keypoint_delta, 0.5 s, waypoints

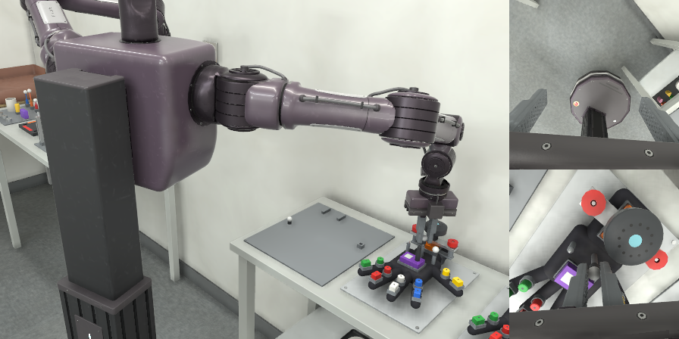R 429 644 1033, 0 100 0, 100 0 -2, 14. L -287 432 1440, 0 100 0, 99 0 -13, 110. Base. Camera 747, 0 41 91, 100 -1 0

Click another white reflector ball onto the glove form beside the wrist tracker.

R500506499514501500486501501 L500500500499500500499500500 B500500500
